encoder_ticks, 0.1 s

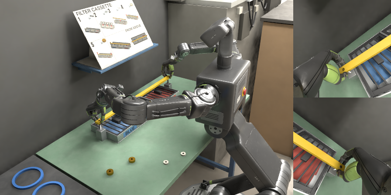R joints 87 73 -84 121 60 -72 58, 471 -311 117, 1 0 -100, 99 -11 1, 20, tips 16 31 124, 23 66 125, 6 66 125, -10 42 56, -22 42 51. L joints 116 62 -121 102 77 -49 41, 542 309 118, 0 0 -100, -99 11 0, 20, tips 15 -31 124, 24 -66 126, 6 -66 125, -10 -43 56, -22 -42 51. Torso joints 362. Base. Camera -336 1235 915, 47 -74 -48, -86 -51 -5
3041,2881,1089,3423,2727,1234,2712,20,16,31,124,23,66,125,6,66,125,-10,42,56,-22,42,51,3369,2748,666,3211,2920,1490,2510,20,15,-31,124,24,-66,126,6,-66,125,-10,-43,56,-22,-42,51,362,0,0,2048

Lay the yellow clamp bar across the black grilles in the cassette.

3035,2881,1087,3422,2721,1239,2714,5,17,42,121,22,58,123,6,60,123,-10,42,56,-22,42,51,3365,2748,665,3212,2913,1490,2519,5,15,-43,121,23,-60,124,6,-59,123,-10,-42,56,-22,-42,51,362,0,0,2048
